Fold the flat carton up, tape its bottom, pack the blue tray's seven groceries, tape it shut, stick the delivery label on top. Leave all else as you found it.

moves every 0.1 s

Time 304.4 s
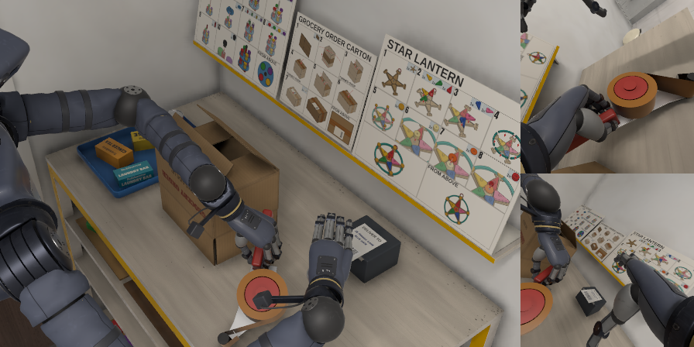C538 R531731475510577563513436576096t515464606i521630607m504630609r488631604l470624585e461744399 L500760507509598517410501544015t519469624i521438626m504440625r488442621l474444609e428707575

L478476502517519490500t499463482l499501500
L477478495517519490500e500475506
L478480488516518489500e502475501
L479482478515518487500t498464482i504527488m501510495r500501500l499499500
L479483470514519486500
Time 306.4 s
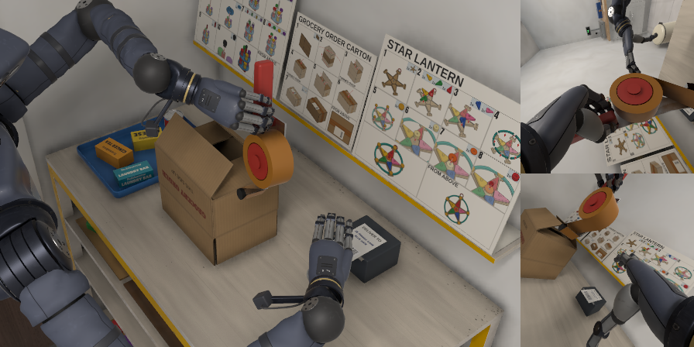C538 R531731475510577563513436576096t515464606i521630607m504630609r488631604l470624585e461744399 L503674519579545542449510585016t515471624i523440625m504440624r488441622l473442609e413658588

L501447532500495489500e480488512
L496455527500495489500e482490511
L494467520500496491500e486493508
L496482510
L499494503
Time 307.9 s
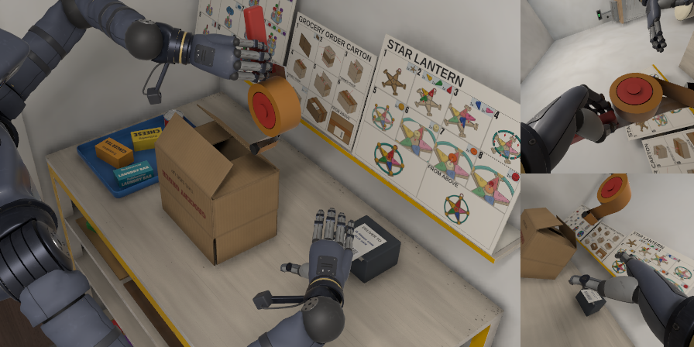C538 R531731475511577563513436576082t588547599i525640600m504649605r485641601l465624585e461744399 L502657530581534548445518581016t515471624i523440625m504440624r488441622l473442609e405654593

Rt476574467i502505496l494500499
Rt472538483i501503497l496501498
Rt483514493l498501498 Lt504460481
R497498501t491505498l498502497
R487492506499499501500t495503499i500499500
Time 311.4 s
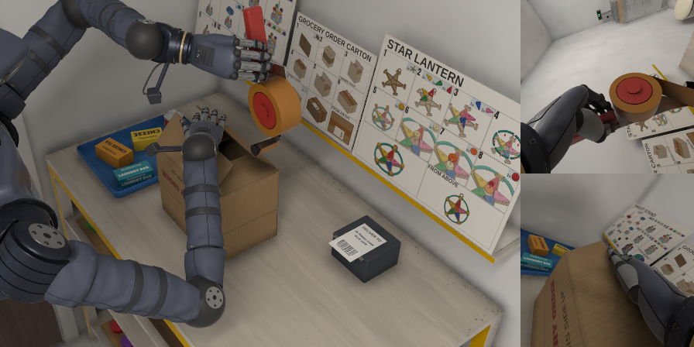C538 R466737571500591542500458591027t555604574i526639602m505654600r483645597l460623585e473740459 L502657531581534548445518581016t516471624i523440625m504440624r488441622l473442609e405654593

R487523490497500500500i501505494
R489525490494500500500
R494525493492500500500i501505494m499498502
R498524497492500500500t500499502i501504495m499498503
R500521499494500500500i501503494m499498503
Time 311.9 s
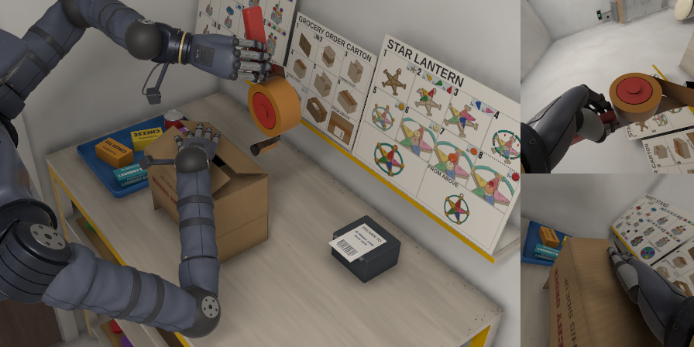C538 R463746567500594535501465594031t556604574i526642599m505658595r483646596l460623585e471744456 L502657530581534548445518581016t516471624i523440625m504440624r488441622l473442609e405654593

R500519499495499499500i501503495m499495507
Rt501499501i501503495m499492510
R500512500495500501500t501500500i501503494r500497503
Ri502503494m500490513
Ri502503493m500489514 Li497523489m500508497r501504499
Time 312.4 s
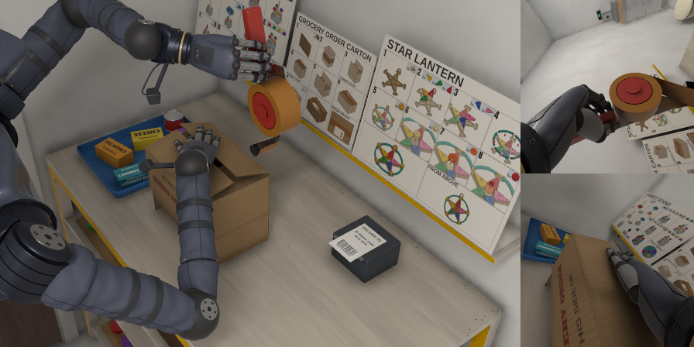C538 R463748567501594535501465594033t557603575i526642599m504660593r482648593l460624584e471745455 L502657530581534548445518581016t516471624i523440625m504440624r488441622l473442609e405654593

R498509499t498501500m500488516r501494507l500499501
R492501495498499501500t499500500i502505490r501493509
R486490491501499501500t499500500m501486518
R487476491504500501500i500514483m502487516r502494508
R492464495505500501500i499514484m504487515
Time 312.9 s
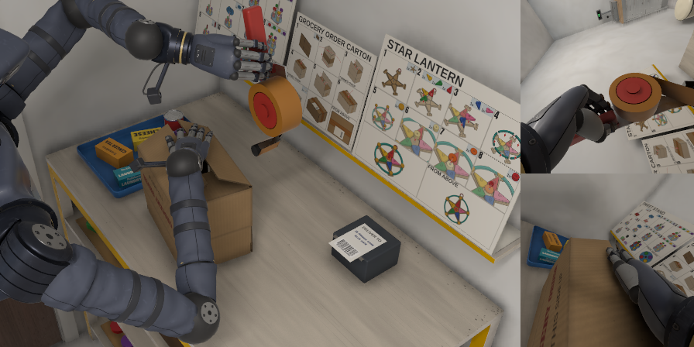C538 R459741564501592540500460592028t557603574i532641596m500652604r483642601l460623585e471745453 L502657531581534548445518581016t516471624i522440625m504440624r489441622l473442609e405654593

R500463501504500501500i498513484m504490511r501501499
R506471505t498501500i496507492m505493506r500503496
R506484505501500500500i496500502m502499501r499503496
Ri497495509m501505495
Ri498494510m499507493
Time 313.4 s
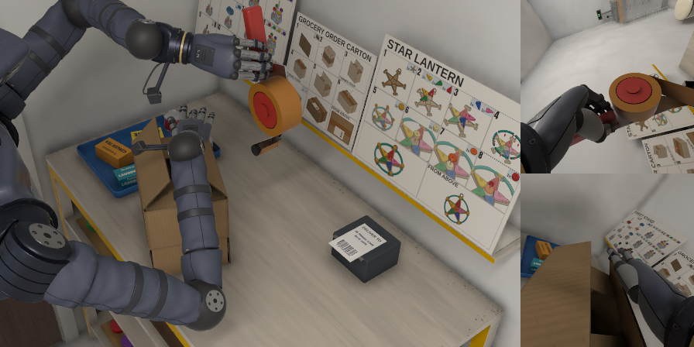C538 R461731566500591542500458591027t555604574i527647592m505647609r482644598l460623585e474740457 L502657531581534548445518581016t516471624i522440625m504440624r489441622l473442609e405654593

Rt501500500
Ri500498503m500504495
Rm500504496
R496501499500503500500t501499500
R489502497500507500500
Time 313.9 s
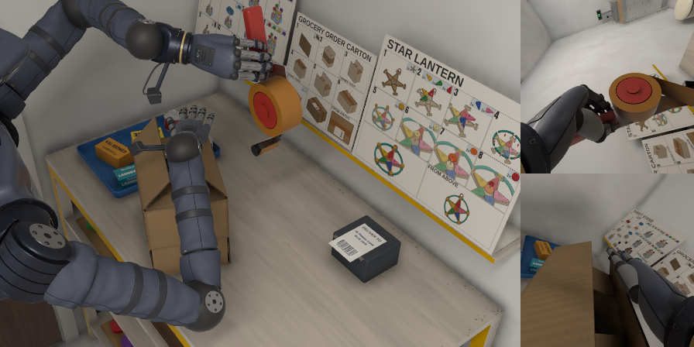C538 R460731565501591542503458591030t556604574i527644596m504654602r482644598l460623585e473741457 L502657531581534548445518581016t516471624i522440625m504440624r489441622l473442609e405654593

R481504495500511500500t499500500
R475505493500516500500t499500500
R471506493500518500500
R471506493500519500500
R473509493499515500500
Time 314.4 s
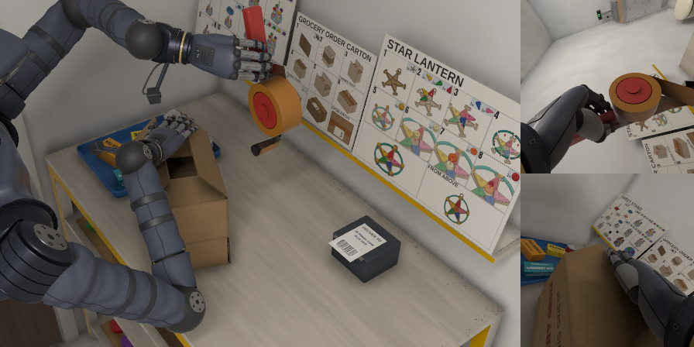C538 R446735562513591540530458585030t555604574i527644596m504654602r482644598l460623585e463749463 L502657531581534548445518581016t516471624i522440625m504440624r489441622l473442609e405654593

R477515493499508500500m500496503 Lt505461481i498522490r500504499
R481521494498503500500m500496503
R485524494495500501500m500498502
R489527495493500502500m498500500
R494529497491500503500i503496506m496499501
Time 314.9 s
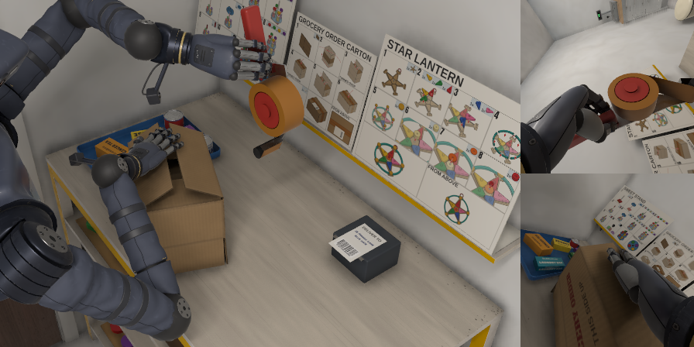C538 R438744559514592537535461585034t555604574i523649589m510656598r482647595l460623585e456755463 L502657530581534548445518581015t517470624i519439625m504440625r488442622l473443609e405654593

R499527499491500503500i503493509m495497504
R502521500493500502500i503495506m495497503r501498503
R502516500494500502500i503494507m495494507r501498503
Rm496496505r500497504 Lt503461481m501509496r500504499
Ri503493508m496494507
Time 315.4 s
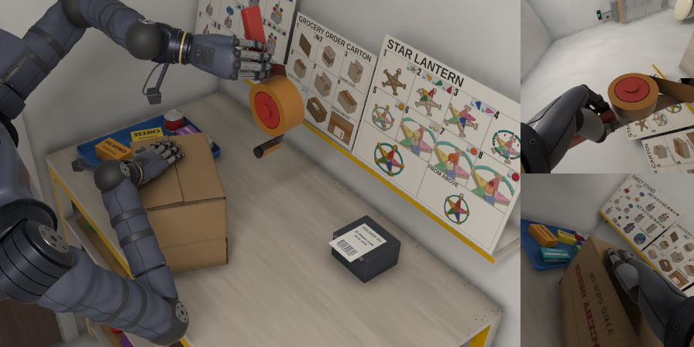C538 R438750558513594532535466587032t555604574i526647593m505656598r483647596l460623585e455757461 L502657530581534548445518581015t517470624i519439625m504440625r488442622l473443609e405654593

Ri503493509m497494507r499497504
Ri503492509m497495506r499497504 Lr500505498l500501500
hold
Ri503492508m497495506r499496504 Le508513501
Ri503493507m498495506r499494506 Ll500502499e516529503
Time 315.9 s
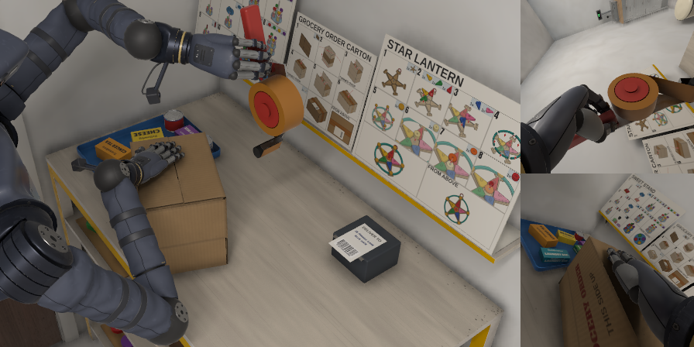C538 R438750558513594532535466587030t555604574i527643597m504654601r483645598l460623585e455757462 L501657530581534548445518581015t516470624i519439625m504440625r487442622l473443609e406656593

Rr499495505 Le520537502
Rr499499501 Le520538499
Rr499499501 Le521539495
Ri503495505 L500499499e520537492
Rr499499501 Le519536489
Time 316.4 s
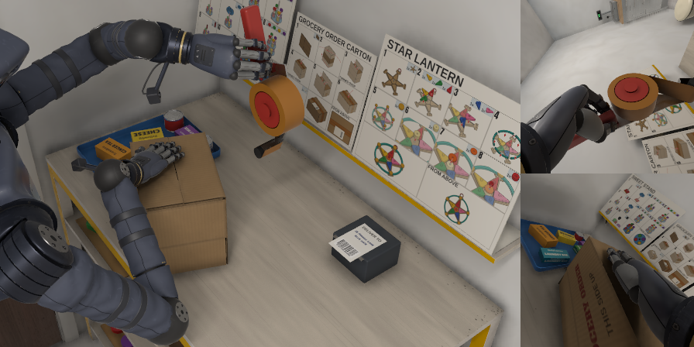C538 R438749558513594532535466587029t555604574i527643597m504654602r483644598l460623585e455756462 L502657530581534548445518581015t516470624i519439625m504440624r487442622l472444608e417676592

Ri502495505 Le519536485
Ri502495505 Le519536481
Lt502461481e514527484
Rr499498501
Rm499496504
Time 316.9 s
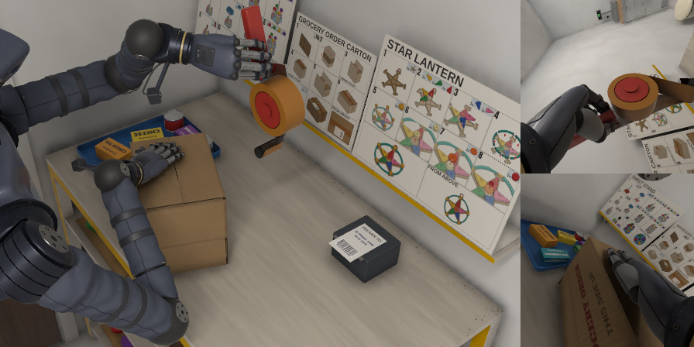C538 R438750558513594532535466587029t555604574i527643597m504654602r483644598l460623585e455756462 L502657530581534548445518581015t516470624i519439625m504440624r487442622l472444608e424691584

hold
Ri501495505r499499501
Rm499495505r499500500
R502505500 B499500500
R503505501i501496505 B497500500
R505505502 B495500500
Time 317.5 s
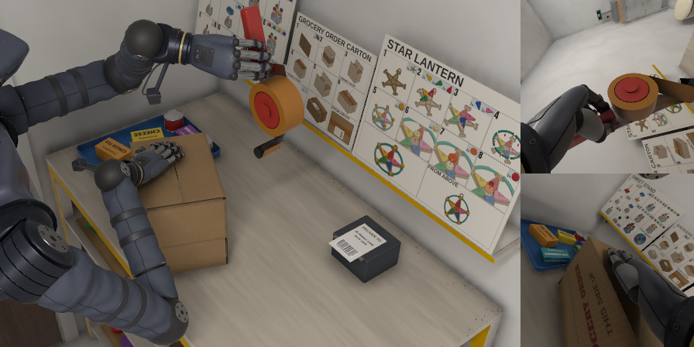C538 R438750558513594532535466587030t555604574i527643597m505654601r482645597l460623585e455756461 L501657530581534548445518581015t516470624i519439625m504440624r487442622l472444608e424690584

R507505503 B493500500
R508505504i501496504m498494506 Lt501461481 B491500500
R510505505r500500501 B489500500
R512505506i500496504m498494507 B488500500
R513505506r500499502 B487500500
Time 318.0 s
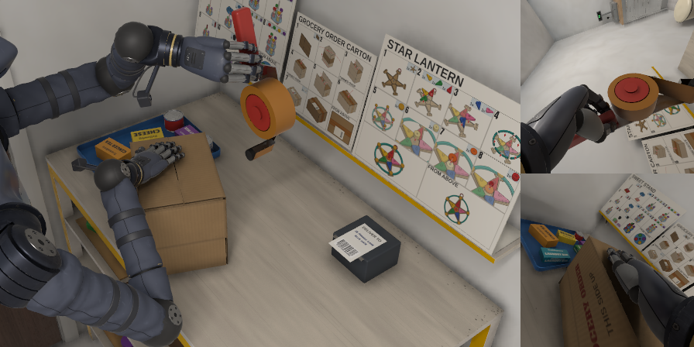C538 R438750558513594531535466587030t555604574i527643597m504654601r482645597l460623585e452755459 L498657528581534548445518581015t516470624i519439625m504440625r487442622l472444608e419690582

R514505507m498493508r500498503 B486500500
R514505508m499494507 B485500500
R515505508 B484500500
R515506507m499494507r501497503 B484500500
R515506507i501496504m499494506r501498502 B484500501
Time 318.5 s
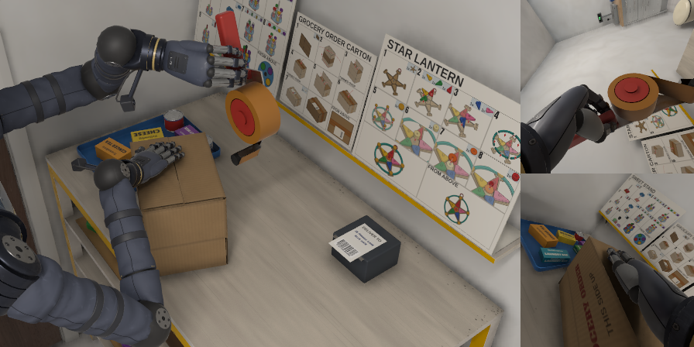C538 R438750558513594532535466587030t555604574i527643597m504654602r482645598l460623585e447753456 L490657524581534548445518581015t516470624i519439625m504440625r487442622l472444608e412690578

R514506507r501497503 B485500501
R513506507r501499501 B486500500
R512506506 B487500500
R511506505 B488500500
R510505505m500494506 B490500500
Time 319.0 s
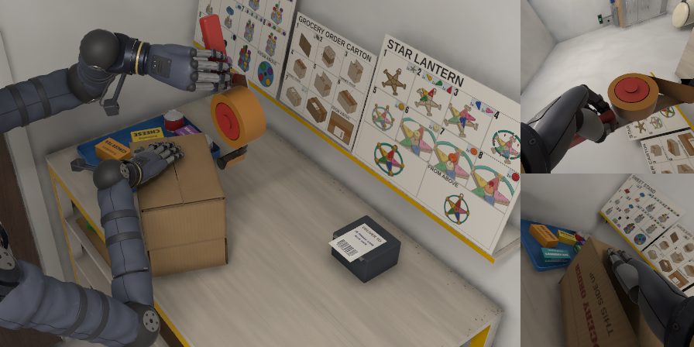C538 R438750558513594532535466587030t555604574i527643597m504654602r482645598l460623585e442751453 L483657520581534548444518581015t516470624i519439625m504440625r487442622l472444608e405690574

R508505504e506494502 B492500500
R506506503 B494500500
R504506502i501497504r501499501 Lt500461481 B496500500
Rm500494507
R502505500
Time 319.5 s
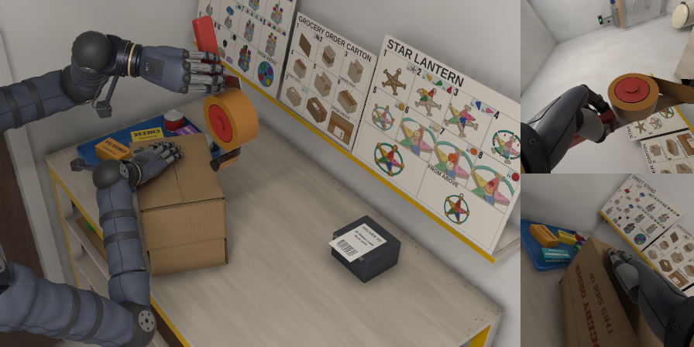C538 R437750558513594531535466587030t555604574i527644597m504654601r482645597l460623585e441750453 L480657519581534548445518581016t515470624i519439625m504440625r487442622l472443608e403690573

Ri501497504
Ri501497503r501499501
hold
Ri500496504
Ri501498502r501499501
hold
